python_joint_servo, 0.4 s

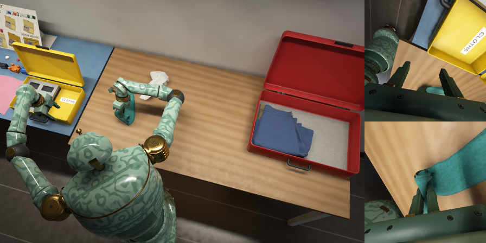R joints 90 52 -73 105 -112 107 -15, 487 -197 72, -19 33 -92, 51 -77 -38, 9. L joints 110 15 -79 53 145 -125 -41, 635 103 170, -15 -22 -96, 82 -57 0, 66. Torso joints 191. Base. Camera -325 -123 1457, 38 -22 -90, -54 -84 -2
right.servo_j([1.562, 0.907, -1.275, 1.829, -1.948, 1.871, -0.268])
right.gripper.move(0.009)
left.servo_j([1.914, 0.268, -1.384, 0.923, 2.539, -2.183, -0.709])
left.gripper.move(0.066)
torso.move(0.191)
base.move(0.000, 0.000, 0.000)

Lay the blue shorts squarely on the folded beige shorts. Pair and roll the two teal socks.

right.servo_j([1.395, 0.946, -1.154, 1.838, -1.801, 1.720, -0.111])
right.gripper.move(0.004)
